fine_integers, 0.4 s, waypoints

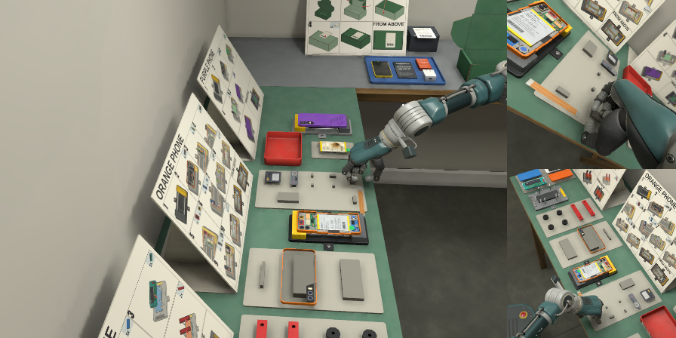R 460 -258 20, 2 -6 -100, 97 24 1, 8, tips 17 30 106, 18 64 108, 7 44 74, -10 40 67, -22 39 60. Base. Camera 379 825 833, 27 -76 -59, -94 -33 -2
46001,-25810,2027,19089,24323,-492,848,1738,3042,10624,1787,6385,10774,652,4394,7403,-1010,4000,6651,-2155,3907,5996,0,0,0

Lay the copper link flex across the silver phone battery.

45909,-24358,444,19190,24123,-543,886,1809,3008,10682,1785,6393,10770,650,4403,7403,-1014,3996,6647,-2117,3984,5947,1,0,-2
